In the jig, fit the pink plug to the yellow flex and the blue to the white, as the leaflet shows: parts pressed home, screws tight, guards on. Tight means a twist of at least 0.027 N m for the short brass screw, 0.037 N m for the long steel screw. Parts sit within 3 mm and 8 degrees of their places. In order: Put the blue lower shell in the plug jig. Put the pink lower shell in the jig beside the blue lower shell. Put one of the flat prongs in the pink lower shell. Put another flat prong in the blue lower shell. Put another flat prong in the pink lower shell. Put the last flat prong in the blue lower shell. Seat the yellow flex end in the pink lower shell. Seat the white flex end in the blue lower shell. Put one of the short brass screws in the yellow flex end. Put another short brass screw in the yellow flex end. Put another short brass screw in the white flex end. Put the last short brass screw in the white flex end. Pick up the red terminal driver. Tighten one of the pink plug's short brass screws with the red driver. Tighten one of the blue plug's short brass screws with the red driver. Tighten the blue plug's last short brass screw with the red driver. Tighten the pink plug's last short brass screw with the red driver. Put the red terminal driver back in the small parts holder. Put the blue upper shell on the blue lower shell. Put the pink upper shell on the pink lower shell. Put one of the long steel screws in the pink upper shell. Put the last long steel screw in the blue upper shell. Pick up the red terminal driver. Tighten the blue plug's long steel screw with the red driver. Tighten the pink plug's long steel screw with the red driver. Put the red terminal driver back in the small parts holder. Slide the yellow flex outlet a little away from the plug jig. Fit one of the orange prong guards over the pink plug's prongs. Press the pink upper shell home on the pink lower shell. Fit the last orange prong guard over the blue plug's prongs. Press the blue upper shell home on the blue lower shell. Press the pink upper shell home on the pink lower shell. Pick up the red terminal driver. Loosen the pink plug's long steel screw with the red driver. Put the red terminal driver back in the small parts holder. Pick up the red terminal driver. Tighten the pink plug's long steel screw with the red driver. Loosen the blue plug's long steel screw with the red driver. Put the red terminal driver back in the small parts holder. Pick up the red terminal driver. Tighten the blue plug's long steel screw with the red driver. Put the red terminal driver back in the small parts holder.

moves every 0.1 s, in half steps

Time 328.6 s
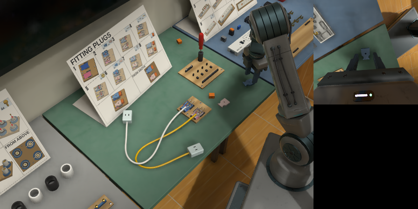C550 R592787527500600501538501407044e575669464

hold
hold
hold
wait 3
R500510500
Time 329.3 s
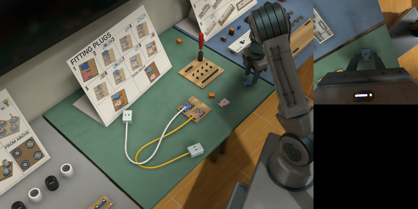C550 R592788527500600501538501408044e575669464

R500522500
R500526500
R500522500
R500514500
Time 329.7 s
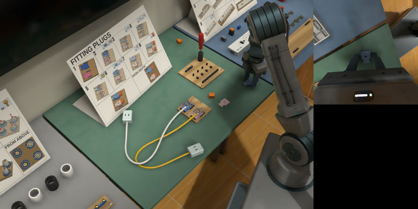C550 R592792527500600501538501408044e574671467

R500508500
hold
hold
R500500500500500500460
R500500500500500500460
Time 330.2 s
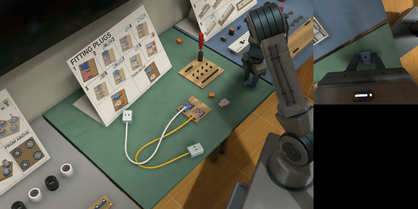C550 R592793527500600501538501408033e574672468

R500500500500500500467
hold
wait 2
R500492500
R498484499
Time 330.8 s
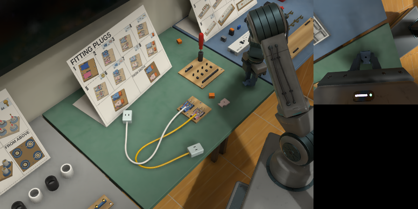C550 R592792527500600501538501407030e574671467

R493464496
R480448489500496500500
R451444475500490500500
R423456460498486499500
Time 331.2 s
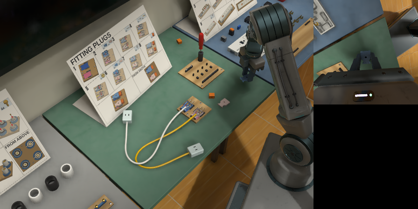C550 R585782524500600501542501409030e574666460

R402474451498482499500
R397490447500480500500
R395498448500480500500
R393500448500480500500
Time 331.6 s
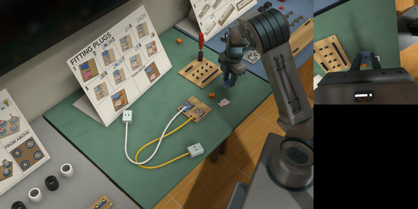C550 R564780513500600501554501416030e569663448

R393500448500480500500
R394500446500480500500
R396500447500480500500
R396502447499480502500
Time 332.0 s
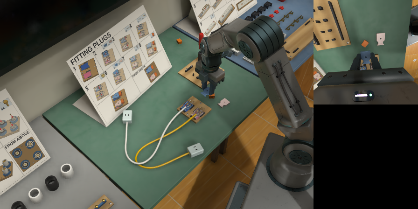C550 R542780503500600501565501424030e563663441

R399508450499482502500
R409514455500484500500
R435520468500488500500
R464524482499492502500
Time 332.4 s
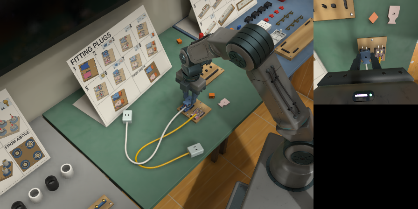C550 R526783495501600501572500431030e557666436

R485516493
R496506499
hold
hold
R500500500
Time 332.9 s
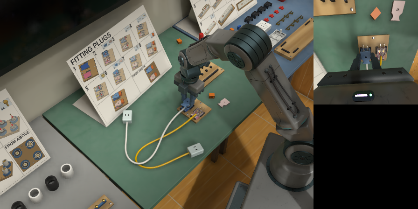C550 R524785494499600501573501432030e555667437

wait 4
R500508500
R500516500
R500516500
R500512500
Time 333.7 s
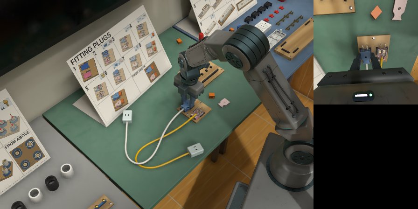C550 R524787494500600501574501432030e554668438

R500508500
R500508500
R500506500
R500506500
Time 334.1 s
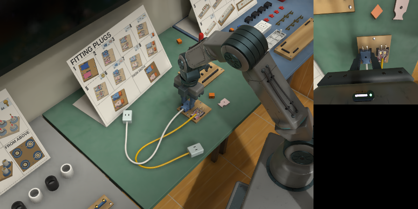C550 R524789494499600501573501432030e554668438

R500506500
hold
hold
R500504500
R500502500
R500500500
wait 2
R500498500500500500515
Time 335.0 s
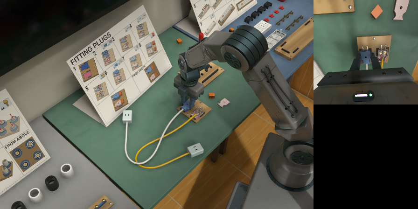C550 R524789494500600501574501432030e553669438

R500498500500500500509
hold
R500500500
R500496500
R500488500
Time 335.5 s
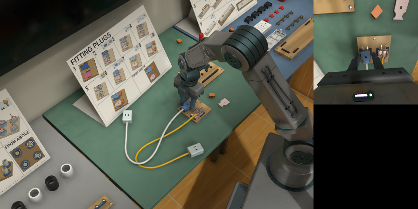C550 R524788494500600501574501432039e554668438

R510476501
R524464504500502500500
R550464508500506500506
R580472514500510500500
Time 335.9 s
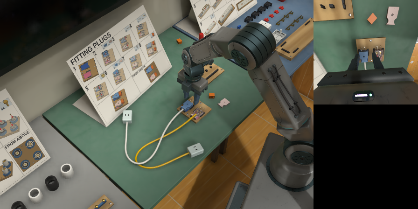C550 R527783495499600501573501432039e559664436

R604486517500512500500
R612496518500510500500
R608508517501510498500
R598520516499510497500
